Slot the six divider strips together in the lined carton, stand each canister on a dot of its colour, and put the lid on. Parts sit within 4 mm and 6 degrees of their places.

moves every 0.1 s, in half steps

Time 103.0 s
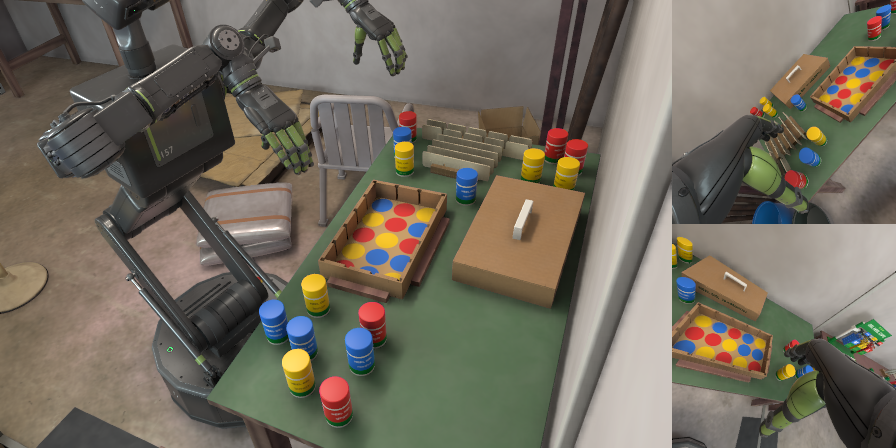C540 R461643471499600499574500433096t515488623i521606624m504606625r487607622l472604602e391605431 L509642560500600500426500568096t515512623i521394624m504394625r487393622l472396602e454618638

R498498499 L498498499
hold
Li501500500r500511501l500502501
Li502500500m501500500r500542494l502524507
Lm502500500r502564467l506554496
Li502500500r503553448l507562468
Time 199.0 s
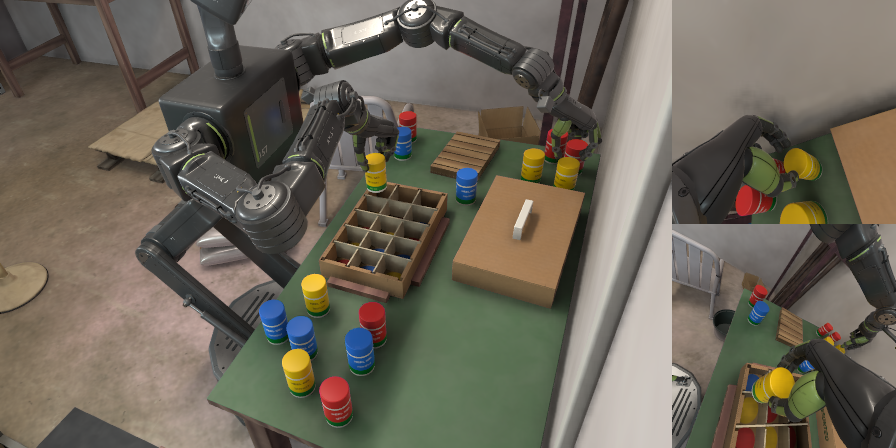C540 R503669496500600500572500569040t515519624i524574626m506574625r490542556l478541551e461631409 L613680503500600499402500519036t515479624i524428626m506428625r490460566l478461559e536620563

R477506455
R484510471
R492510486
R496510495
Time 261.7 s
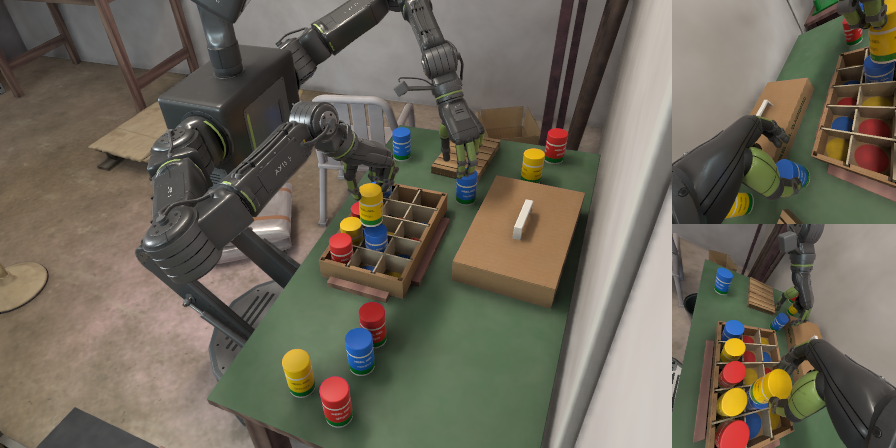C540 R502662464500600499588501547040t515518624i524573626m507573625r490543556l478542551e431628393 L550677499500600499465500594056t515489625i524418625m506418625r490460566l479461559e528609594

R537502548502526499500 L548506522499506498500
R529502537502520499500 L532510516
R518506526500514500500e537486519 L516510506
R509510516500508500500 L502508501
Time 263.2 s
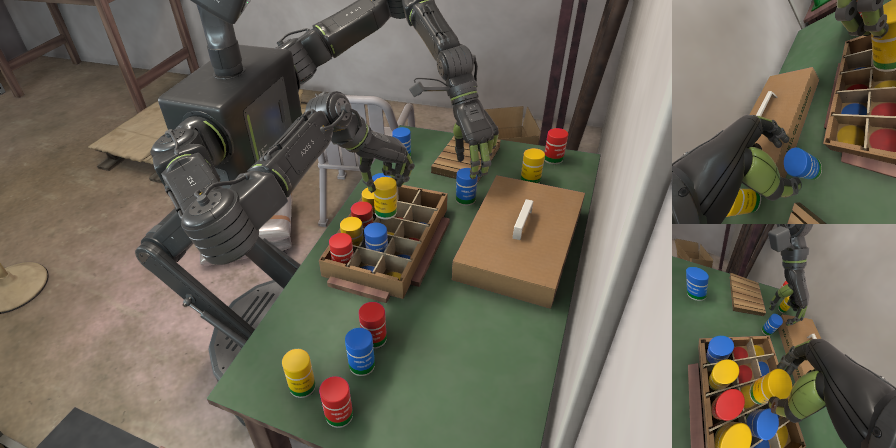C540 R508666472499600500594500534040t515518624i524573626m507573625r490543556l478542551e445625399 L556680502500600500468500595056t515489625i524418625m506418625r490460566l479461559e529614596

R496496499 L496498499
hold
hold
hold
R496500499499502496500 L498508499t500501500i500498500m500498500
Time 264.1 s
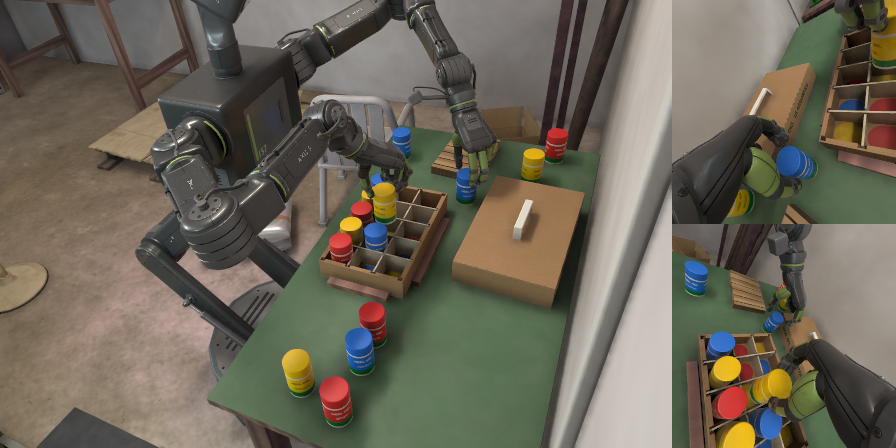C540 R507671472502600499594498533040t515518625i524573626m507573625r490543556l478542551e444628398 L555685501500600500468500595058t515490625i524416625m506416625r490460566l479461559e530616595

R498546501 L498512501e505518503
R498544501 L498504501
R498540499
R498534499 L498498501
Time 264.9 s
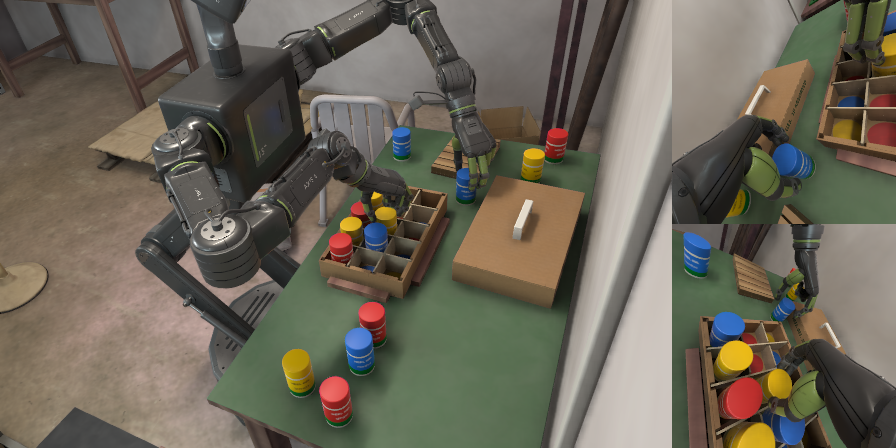C540 R507685472502600500594498534040t515518625i524573626m507573625r490543556l478542551e444636397 L555687501500600500468500595058t515490625i524416625m506416625r490460566l479461559e531619595

hold
hold
R498500501t501509499i499495499m500496499 Lt500495500i500505500m500505500
Rt500499500i500499500m500499500
Rt500498500i500502500m500502500 Li500505500m500505500
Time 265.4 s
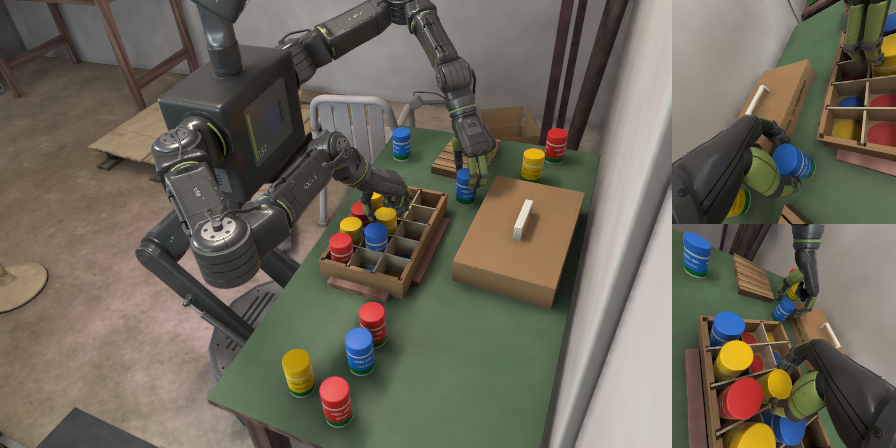C540 R507685472502600500594498533042t515516625i524573626m507573626r490543556l478542551e444636397 L555687501500600500468500595050t515486625i524421626m506420626r490460566l479461559e531619595

Rt500496500i500505500m500504500 Lt500496500i500505500m500505500
Rt500493500i500510500m500509500r500499502l500499501 Lt500496500i500505500m500505500
R498498501i500508500r500497503l501498505 Lt500496500i500505500m500505500
Rt500498500i500504500r500498506l500499504 Lt500500499i500506500m500505500
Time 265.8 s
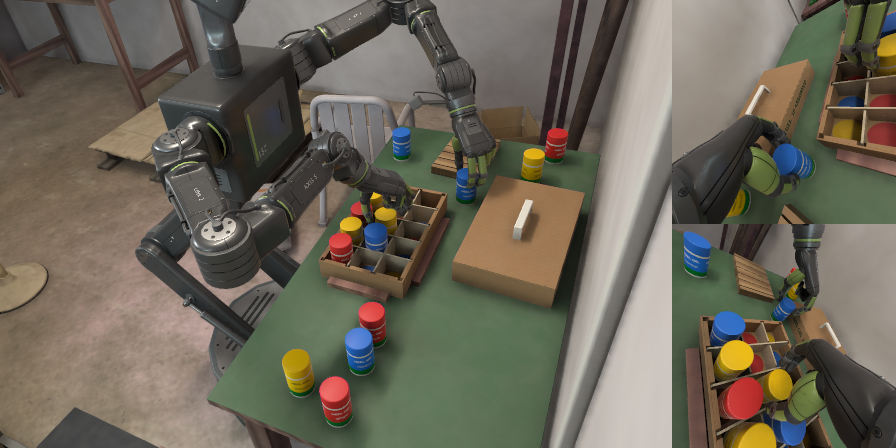C540 R507686472502600500594498533057t515510625i524582626m507582626r490541558l478540553e444636397 L555687501500600500468500595043t515483625i524426626m506425626r490460566l479461559e531619595

Rm500501500r500499504l501498504 Li500501500m500501500
Rl500499504 Lt501493499i499503499m500503499r500500499
Rr500500502l501499504 Lt501484498i499504499m500505498r500500497l500500498
Rr500500502l500501503 Lt502480497i499507499m500507498l501500497
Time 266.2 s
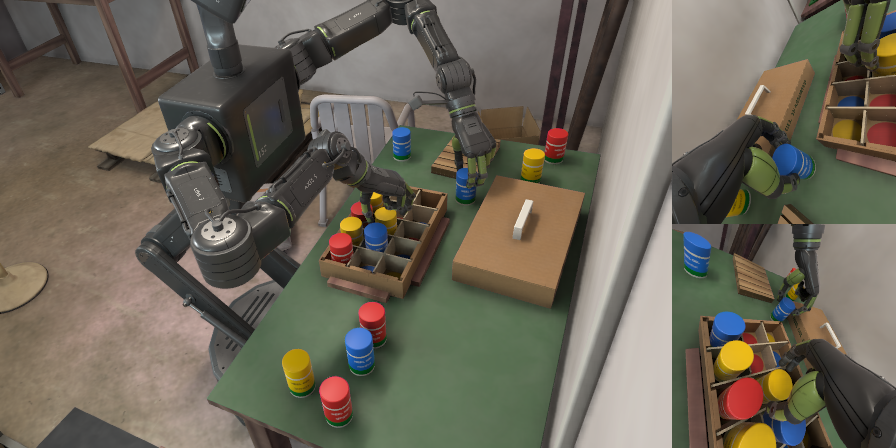C540 R507685472502600500594498533056t515511625i524582626m507582626r490541562l478539558e444636397 L555688501500600500468500595041t515483624i524427625m506426625r490460565l479461559e531619595

Rr500500502l501500502 Lt501482497i499508499r500500497
R498492501r500500502l500500501 L498492501t501482496i499510498m500509497r500500497l501499497
R498482501r500500502 L498480499r500500497
R495472491r500500502 L495464497r500500497l500500498
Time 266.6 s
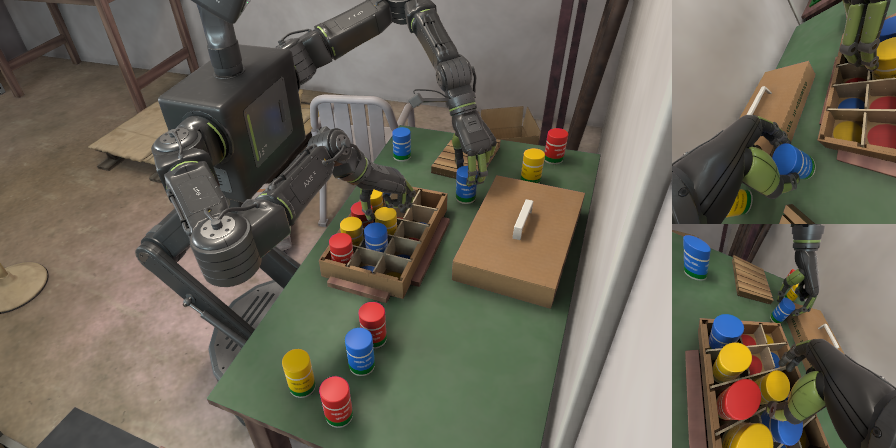C540 R508683472502600500594498534056t515511625i524582626m507582626r490540565l478539560e444636397 L555685501500600500468500595040t515482624i524427625m507426625r491460561l479460555e530618595

R491468476 L493448496t501482497r500500497l500500498
R484472452500498500500 L484434486
R478480431500496500500e424490474 L472426475
R475486413 L455428459r499499498l500499498e492456473
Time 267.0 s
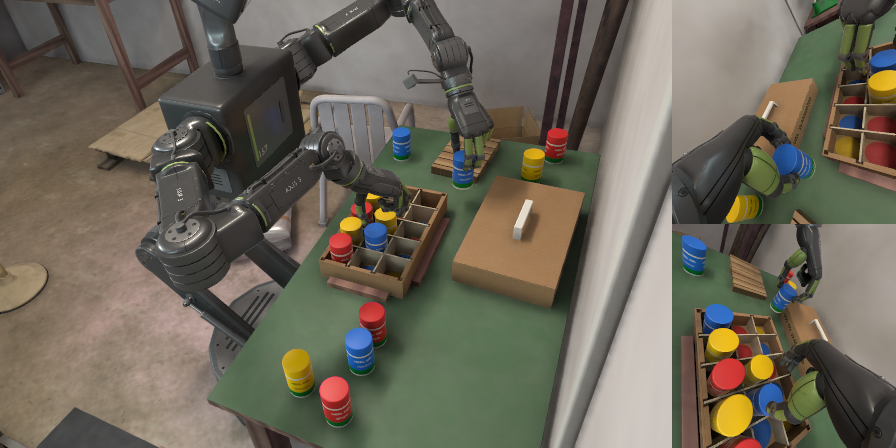C540 R504678460502600499594498535056t515511625i524582626m507582626r490540566l478539560e433633393 L551671497500600500468500595040t515482624i524427625m507427625r491460558l479460553e529613595

R472488404500496500500 L438436445e494450458
R471492398501496502500 L427450435500498500500e495450445
R471494398501496502500 L424466430e494454437
R471496400500496500500 L421478429i499509498r500498499l500499499e492458429
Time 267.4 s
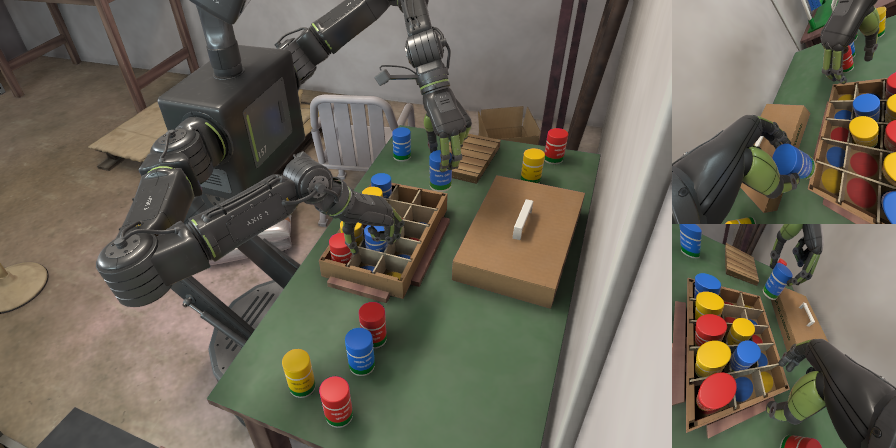C540 R498677437501600500593499537056t515511625i524582626m507582626r490540566l478539560e412635390 L535663483500600500467500594040t515482624i524427625m507427625r490459557l479459551e527602584

R472496402500496500500 L421484429e491460424
R472496402498496501500 L422492431e488466420
R474496401498496501500 L421496429e482468416
R474498401499496502500 L419498429e477472413
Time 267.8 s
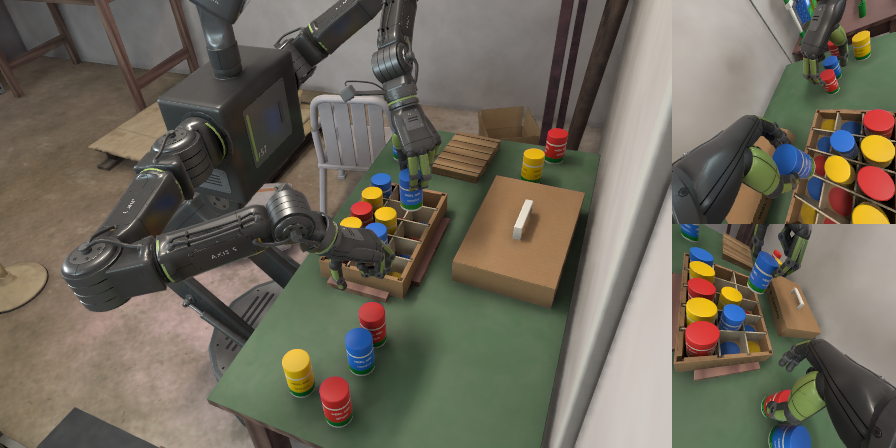C540 R493676415501600500592499540056t515511625i524582626m507582626r490540566l478539560e398637391 L518662467500600500467500594040t515482624i524427625m507427625r490458556l478458551e524594566

R472498404498496501500 L419498429e473476414
R472498404500496500500 L425500434e469482415
R472498404500496500500 L433500440e470488423
R472498402498496501500 L441500448e471492434
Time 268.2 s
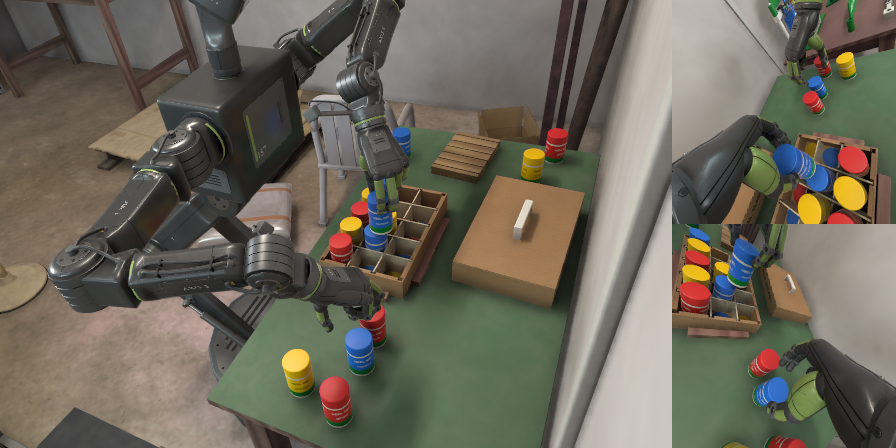C540 R487677396501600501591499542056t515511625i524582626m507582626r490540566l478539560e393638392 L503662454500600500467500594040t515482624i524427625m507427625r490458556l478458551e518590547

R474500403499496502500 L451502460e474496447
R477500411499496502500 L463504471e480500458
R479500425498496501500 L476508482e487502470
R482502437 L487508491e493504481
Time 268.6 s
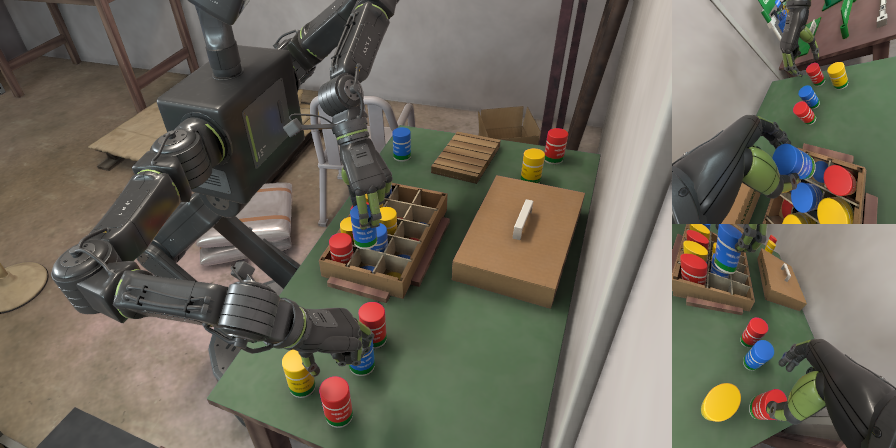C540 R482677373500600501589499545056t515511625i524582626m507582626r490540566l478539560e394638392 L494664446500600500467500594040t515482624i524427625m507427625r490458556l478458551e513590538

R487506454498498501500 L496506499e497504490
R493508475 L499504502e498502494
R496508493
R498508501
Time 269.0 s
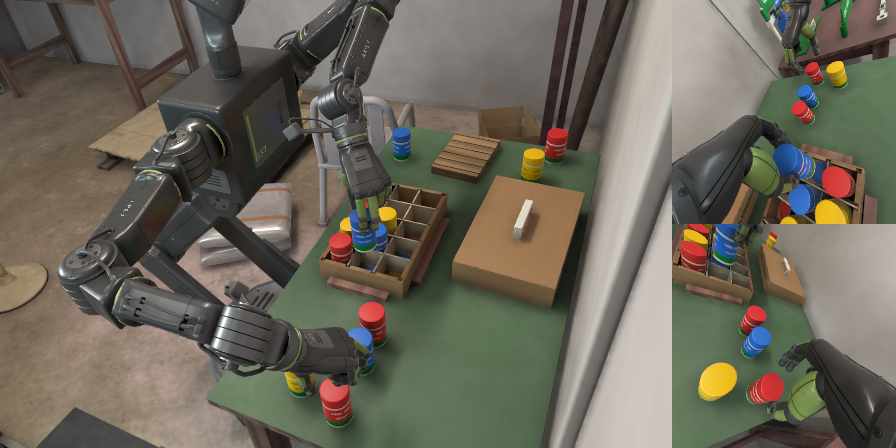C540 R480679368500600500589500546056t515511625i524582626m507582626r490540566l478539560e396638391 L494666446500600500467500594040t515482624i524427625m507427625r490458556l478458551e513590537

hold
hold
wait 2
L501498504
R502496506 L502498506
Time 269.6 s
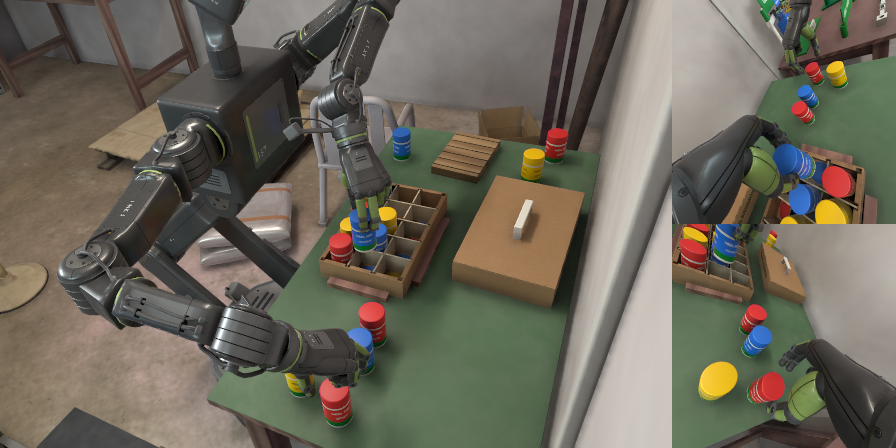C540 R480680368500600500589500546056t515511625i524582626m507582626r490540566l478539560e396638391 L494666446500600500467500594040t515482624i524427625m507427625r490458556l478458551e513590537

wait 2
R499496502
hold
R499498502t500498500i500502500m500502500
R499508502 L499500502500502500500
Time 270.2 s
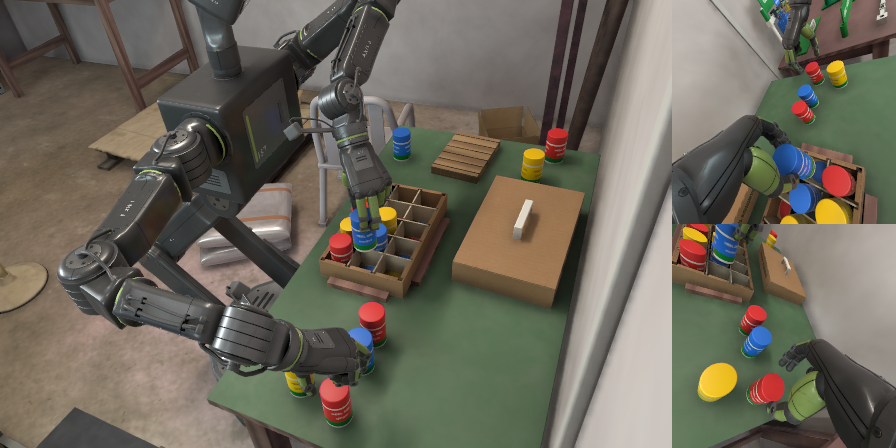C540 R481680368500600500589500546057t515511625i524583626m507583626r490540566l478539560e396638391 L495666446500600500467500594040t515482624i524427625m507427625r490458556l478458551e513590537

R498520501 L497506503
R498526501 L499520502
R498528501 L499534502
R499520502 L499546502
